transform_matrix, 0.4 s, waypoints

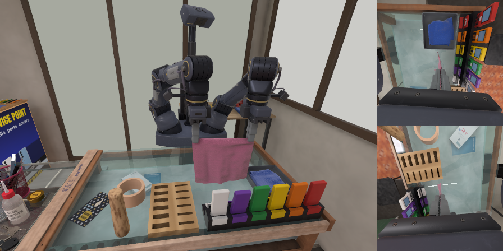R 609 -41 1135, 0 0 -100, -100 0 0, 2. L 610 150 1135, -1 0 -100, 100 0 -1, 2. Base. Camera 1122 -107 1405, -91 8 -40, 8 100 2
right matrix: 0.001 -1.000 -0.002 0.609 -1.000 -0.001 0.001 -0.041 -0.001 0.002 -1.000 1.135; gripper: 0.002
left matrix: 0.003 1.000 -0.006 0.610 1.000 -0.003 -0.002 0.150 -0.002 -0.006 -1.000 1.135; gripper: 0.002
base: 0.000 0.000 0.000

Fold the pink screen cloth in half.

right matrix: -0.001 -1.000 0.001 0.585 -1.000 0.001 0.000 -0.041 0.000 -0.001 -1.000 1.114; gripper: 0.004
left matrix: 0.002 1.000 -0.004 0.585 1.000 -0.002 0.000 0.149 0.000 -0.004 -1.000 1.114; gripper: 0.004
